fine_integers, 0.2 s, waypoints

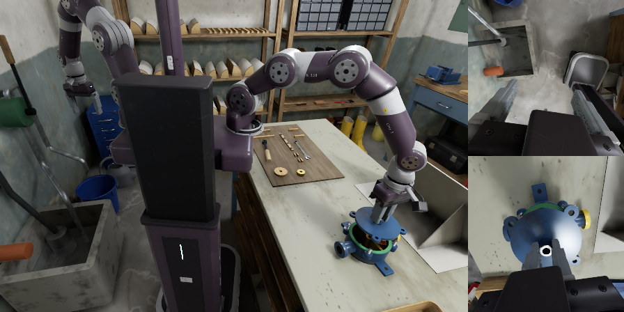R -153 -617 149, 0 0 -100, 38 -93 0, 22. L 237 497 264, 0 0 -100, 0 -100 0, 94. Base. Camera -704 -206 716, 82 6 -56, 8 -100 2
-15266,-61667,14924,30810,6043,-61,2163,23711,49711,26374,-31414,0,-1,9400,0,0,0

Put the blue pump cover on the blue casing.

-15243,-61702,14116,30798,6041,-75,30,23729,49724,26360,-31429,0,26,9400,8,3,0
